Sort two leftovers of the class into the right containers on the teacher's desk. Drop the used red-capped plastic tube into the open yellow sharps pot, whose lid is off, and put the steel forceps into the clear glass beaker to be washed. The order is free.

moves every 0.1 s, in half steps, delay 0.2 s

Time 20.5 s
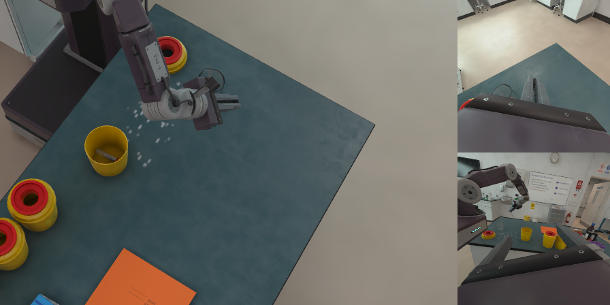C567 R338846477585510449455464418110e309788535 L528879442563568538530525408007e461798464

L485486579515456455500
L485488577515458451500
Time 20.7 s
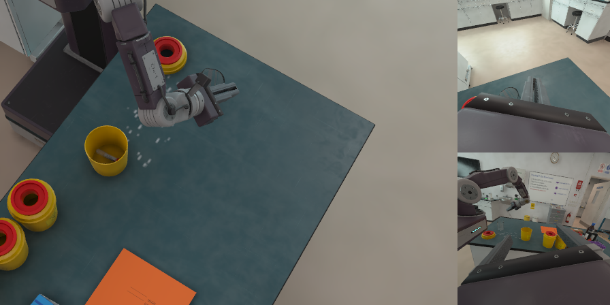C567 R338846477585510449455464418110e309788535 L526876452564554555553522418007e461801462

L483492579517462449500
L481492583519468451500
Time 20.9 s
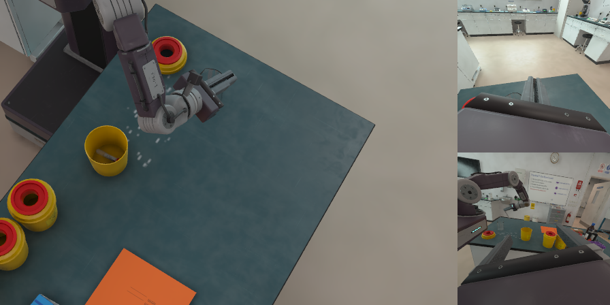C567 R338846477585510449455464418110e309788535 L525875458562544565565517426007e461806460

L481494583518478465500
L483496577517486479500
